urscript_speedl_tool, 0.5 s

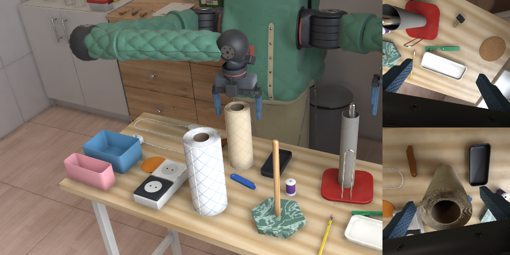R 51 708 1173, 0 100 0, 92 -1 -38, 110. L 411 597 920, 0 100 0, 92 0 -38, 110. Camera 888, -7 53 84, 99 12 0

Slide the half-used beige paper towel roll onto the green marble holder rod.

speedl(in_tool([0.001, 0.001, 0.000, 0.00, 0.00, 0.00]), a=5) # right
rq_move(105) # right
speedl(in_tool([0.000, 0.000, 0.000, 0.00, 0.00, 0.00]), a=5) # left
rq_move(0) # left
